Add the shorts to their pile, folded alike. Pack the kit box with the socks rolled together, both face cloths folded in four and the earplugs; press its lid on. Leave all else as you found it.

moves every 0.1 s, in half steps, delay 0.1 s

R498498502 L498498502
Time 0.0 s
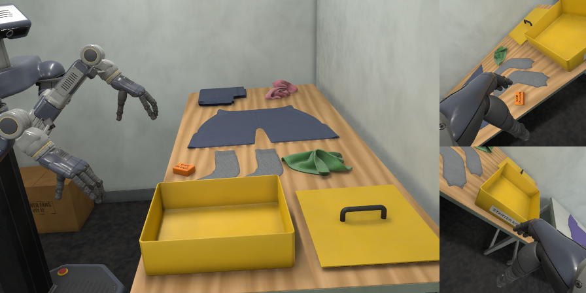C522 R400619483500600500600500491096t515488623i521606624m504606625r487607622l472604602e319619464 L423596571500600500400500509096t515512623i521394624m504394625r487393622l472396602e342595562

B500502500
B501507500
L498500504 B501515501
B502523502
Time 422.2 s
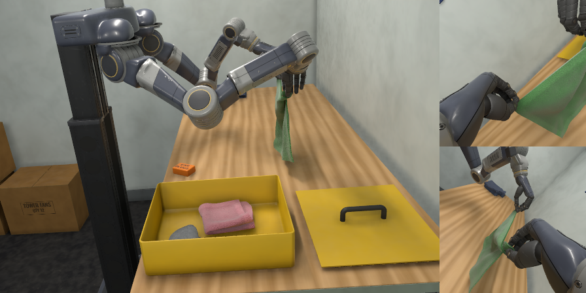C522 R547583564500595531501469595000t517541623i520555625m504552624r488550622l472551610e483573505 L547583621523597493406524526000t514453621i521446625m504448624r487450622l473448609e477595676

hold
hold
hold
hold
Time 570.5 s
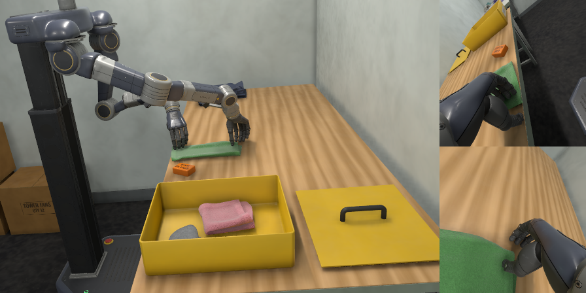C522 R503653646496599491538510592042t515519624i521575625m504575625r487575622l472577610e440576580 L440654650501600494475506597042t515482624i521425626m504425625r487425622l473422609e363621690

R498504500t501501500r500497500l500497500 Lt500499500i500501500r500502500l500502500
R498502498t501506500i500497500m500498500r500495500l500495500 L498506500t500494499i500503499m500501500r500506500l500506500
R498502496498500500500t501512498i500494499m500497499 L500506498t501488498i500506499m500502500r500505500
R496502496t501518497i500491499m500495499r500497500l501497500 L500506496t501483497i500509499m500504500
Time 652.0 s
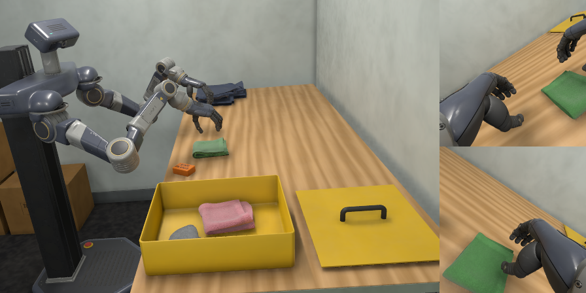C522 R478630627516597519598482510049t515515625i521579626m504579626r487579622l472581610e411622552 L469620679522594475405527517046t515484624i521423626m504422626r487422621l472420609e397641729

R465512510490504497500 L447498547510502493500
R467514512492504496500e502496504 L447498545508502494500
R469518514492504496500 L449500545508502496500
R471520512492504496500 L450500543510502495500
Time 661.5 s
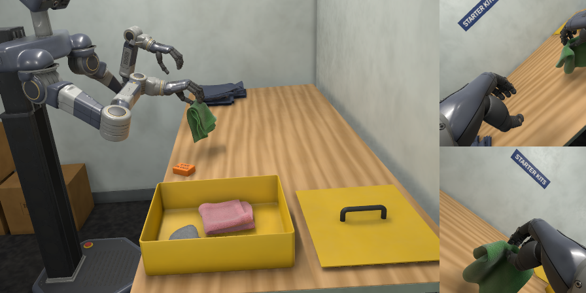C522 R470604635561579504579439505009t514538623i521561625m505563624r487558622l472560610e409594554 L440584706533594491409534525046t515484624i521423626m504422626r487422621l472420609e375614740

R498462500e500460500 L498462498e496464496
R498474498e498468498 L498474498e492476492
R498488498e498484498 L498488500
hold
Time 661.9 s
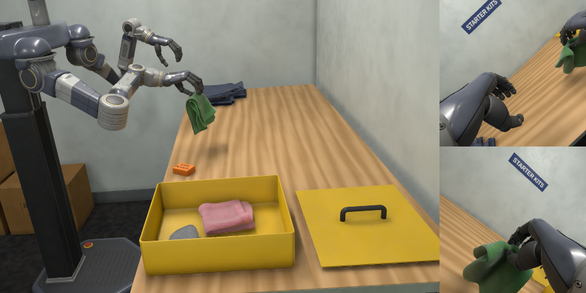C522 R470596635561579504579438505009t514538623i521561625m505563624r487558622l472560610e409585554 L440576706533594491409534525046t515484624i521423626m504422626r487422621l472420609e374606739

L498498498
hold
hold
hold
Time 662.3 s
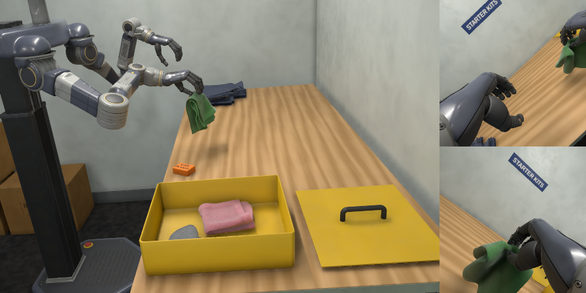C522 R470596635561579504579439505009t514538623i521561625m505563624r487558622l472560610e409585554 L440576706533594491409534525046t515484624i521423626m504422626r487422621l472420609e373606739

hold
hold
hold
hold
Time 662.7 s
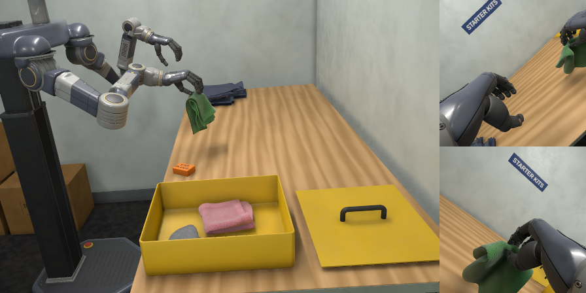C522 R470596635561579504579439505009t514538623i521561625m505563624r487558622l472560610e409585554 L440576706533594491409534525046t515484624i521423626m504422626r487422621l472420609e374606739

hold
hold
hold
hold
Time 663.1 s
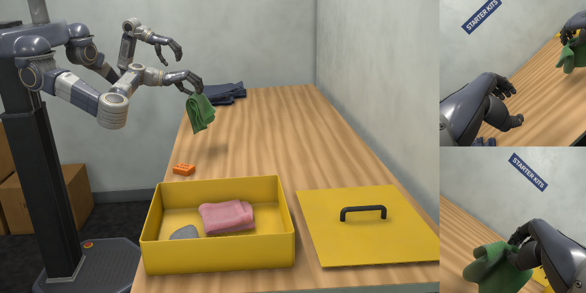C522 R470596635561579504579439505009t514538623i521561625m505563624r487558622l472560610e409585554 L440576706533594491409534525046t515484624i521423626m504422626r487422621l472420609e374606739

R498498498
hold
hold
hold
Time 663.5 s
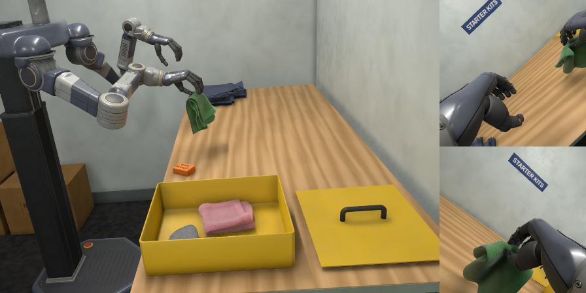C522 R470596635561579504579439505009t514538623i521561625m505563624r487558622l472560610e409585554 L440576706533594491409534525046t515484624i521423626m504422626r487422621l472420609e374606739

hold
hold
hold
hold
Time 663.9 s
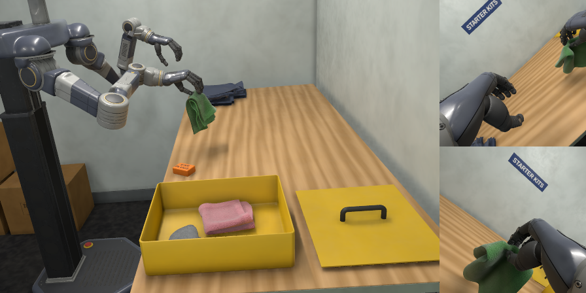C522 R470596635561579504579439505009t514538623i521561625m505563624r487558622l472560610e409585553 L440576706533594491409534525046t515484624i521423626m504422626r487422621l472420609e374606739

hold
hold
hold
hold
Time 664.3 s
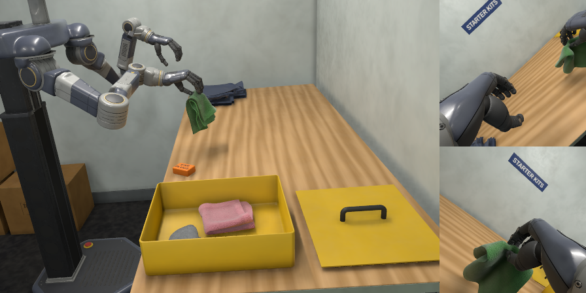C522 R470596635561579504579439505009t514538623i521561625m505563624r487558622l472560610e409585553 L440576706533594491409534525046t515484624i521423626m504422626r487422621l472420609e374606739

hold
hold
B500499500
B503493500
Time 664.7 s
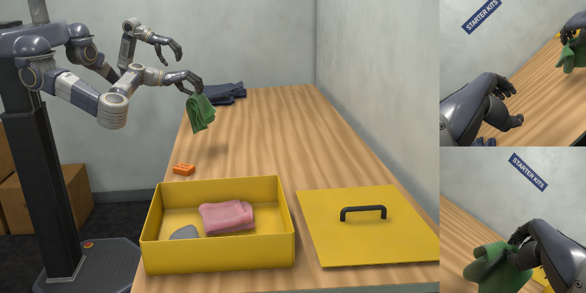C522 R470596635561579504579439505009t514538623i521561625m505563624r487558622l472560610e409585553 L440576706533594491409534525046t515484624i521423626m504422626r487422621l472420609e374606739

B507484500
B511475500
B514467500
B517459499
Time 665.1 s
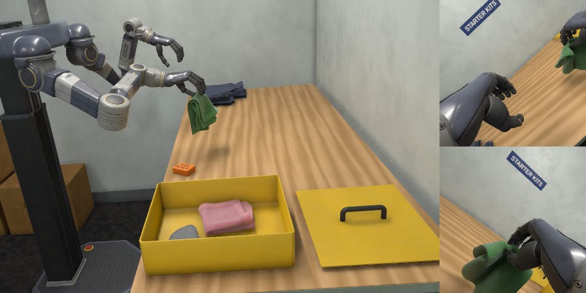C522 R473596627561579503579438505009t514538623i521561625m505563624r487558622l472560610e412585547 L443576699533594491409534524046t515484624i521423626m504422626r487422621l472420609e376605733

B520452499
B522447500
B524443500
B525440499
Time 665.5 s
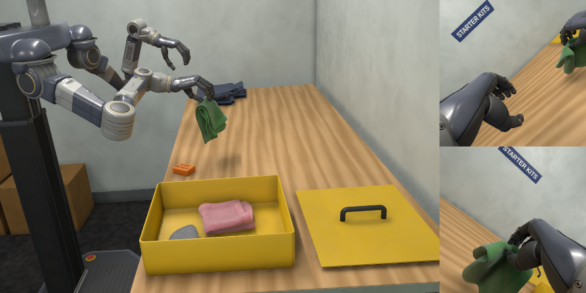C522 R482596605561579504579439505009t514538623i521561625m505563624r487558622l472560610e420585526 L452576676533594491409534525046t515484624i521423626m504422626r487422621l472420609e385605712

B526439499
B526438500
B526439500
B525442500
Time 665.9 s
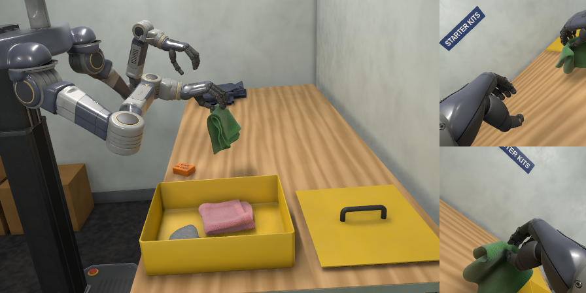C522 R493596577561579504579439505009t514538623i521561625m505563624r487558622l472560610e431585499 L464576649533594491409534525046t515484624i521423626m504422626r487422621l472420609e396606685

B523446499
B521450499
B519456500
L496498502 B515464500
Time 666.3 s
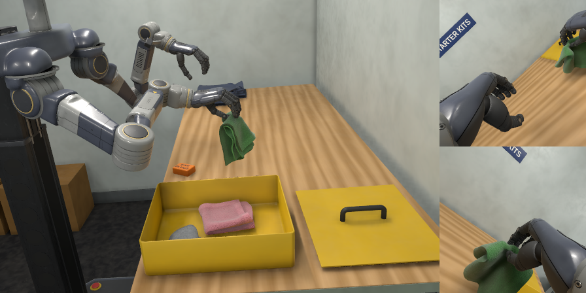C522 R503596553561579504579439505009t514538623i521561625m505563624r487558622l472560610e441585475 L473576625533594491409534525046t515484624i521423626m504422626r487422621l472420609e406606660

B512472500
B508480500
B505489500
hold
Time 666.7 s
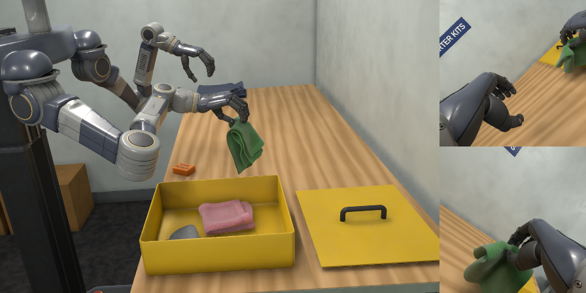C522 R507596541561579504579439505009t514538623i521561625m505563624r487558622l472560610e446585461 L478575613533594491409534525046t515484624i521423626m504422626r487422621l472420609e411605647

hold
hold
hold
hold
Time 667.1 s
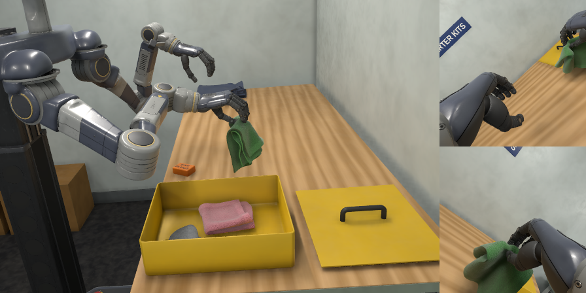C522 R507596542561579503579439505009t514538623i521561625m505563624r487558622l472560610e447585461 L478576614533594491409534525046t515484624i521423626m504422626r487422621l472420609e412606646

hold
hold
hold
hold
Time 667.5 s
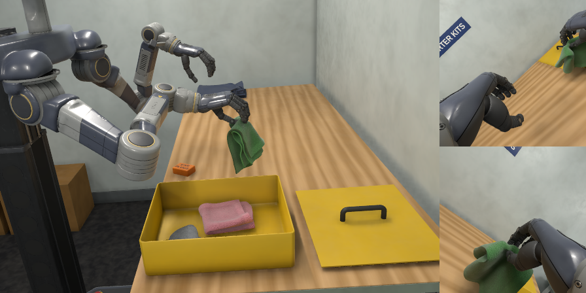C522 R508596542561579503579439505009t514538623i521561625m505563624r487558622l472560610e447585461 L478576613533594491409534525046t515484624i521423626m504422626r487422621l472420609e412606646

R501488488500500498500
R507476478
R510470471500502498500
R508472469502502496500
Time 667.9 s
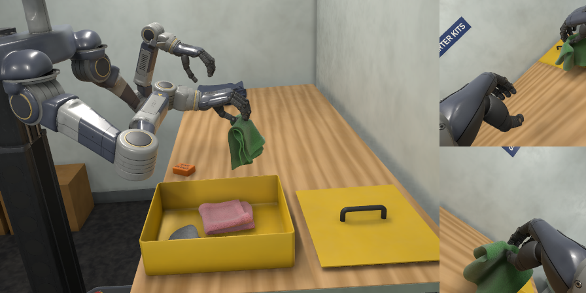C522 R509593539562578503578438505009t514538623i521561625m505563624r487558622l472560610e446584459 L478576613533594491409534525046t515484624i521423626m504422626r487422621l472420609e412606646

R508476467502500496500
R508482467500500496500e488490473
R506490466e486490473
R506496462500502498500e480498471
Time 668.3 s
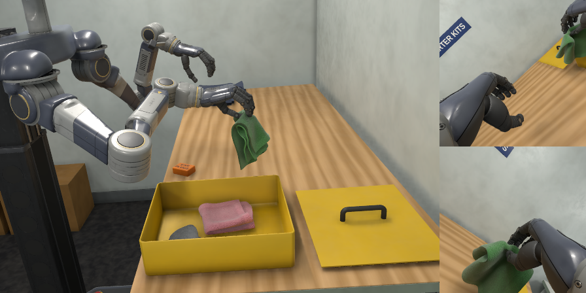C522 R511588532564577503577436504009t514538622i521561625m505563624r487558622l472560610e444582453 L478576613533594491409534525046t515484624i521423626m504422626r487422621l472420609e412606646

R506498458e476502469
R506500458e474504467
R505500456500500498500e472502468
R505500452500502498500e470500466
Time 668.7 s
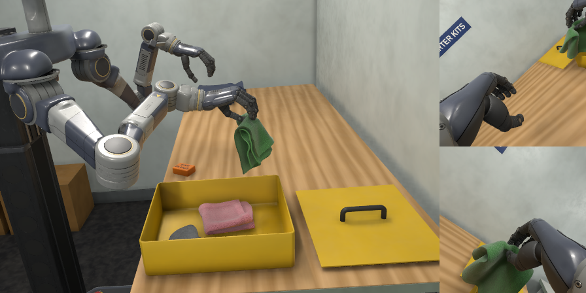C522 R513588523565576503576435503009t514538622i521561625m505563624r487558622l472560610e439582447 L478576613533594491409534525046t515484624i521423626m504422626r487422621l472420609e412606646

R503500450e468500466
R503500450e466502468
R503500450500502498500e466500468
R503500450e464502468
